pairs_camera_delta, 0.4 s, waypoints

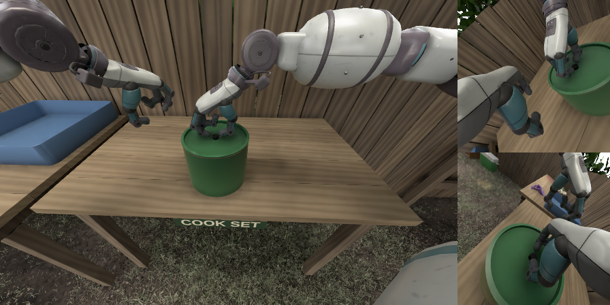R -45 -54 485, 0 75 66, -100 -2 2, 12, tips 25 34 133, 27 80 135, 9 54 87. L -217 -109 456, -5 60 80, -55 65 -53, 31, tips 24 -23 136, 24 -94 137, 9 -54 93. Base. Head -28 39. Camera 439, 0 -78 -63

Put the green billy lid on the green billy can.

R: position x=+0 y=+0 z=+0 grip=-1 thumb thumb_x=-1 thumb_y=+2 thumb_z=+0 index index_x=-1 index_y=+0 index_z=+0 middle middle_x=+0 middle_y=+0 middle_z=+5 | L: position x=+0 y=+1 z=+0 rotation rx=+0.3 ry=-0.1 rz=+0.1 grip=-1 thumb thumb_x=+0 thumb_y=+0 thumb_z=+0 index index_x=+0 index_y=+0 index_z=+0 middle middle_x=+0 middle_y=+0 middle_z=+0 | base forward=+0 left=+0 turn_left=+0.0 | head pan=+0.1 tilt=+0.0
